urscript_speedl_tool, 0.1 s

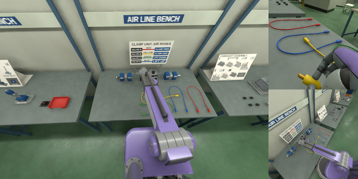R 237 779 611, 34 89 30, 67 0 -75, 0, tips 17 35 106, 19 58 104, 7 33 70, -8 28 65, -17 31 57. Base. Camera 855, 0 82 57, 100 0 0

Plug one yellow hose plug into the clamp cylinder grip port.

speedl(in_tool([-0.152, -0.191, -0.072, 0.25, 0.01, -0.57]), a=5)
rq_move(254)
set_thumb([0.000, 0.000, 0.000])
set_index([0.000, 0.000, 0.000])
set_middle([0.000, 0.000, 0.000])
set_ring([0.000, 0.000, 0.000])
set_little([0.000, 0.000, 0.000])
set_base([0.000, 0.000, 0.00])
